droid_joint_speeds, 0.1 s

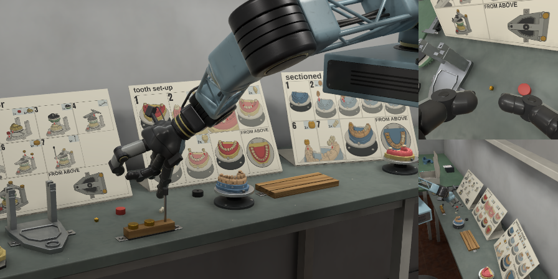R joints -91 92 -59 124 -14 -64 -151, 611 399 112, 61 46 -64, 15 -87 -48, 24, tips 0 -25 158, 30 125 157, 0 22 160, -30 125 157. Torso joints 711. Camera -631 1381 600, 68 -69 -25, -71 -70 1

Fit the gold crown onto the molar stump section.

[0.22, -0.42, 0.10, -0.20, -0.58, 0.41, 0.58, 0.84, 0.000, 0.000, 0.000, 0.000, 0.000, 0.000, 0.000, 0.000, 0.000, 0.000, 0.000, 0.000, 0.000]
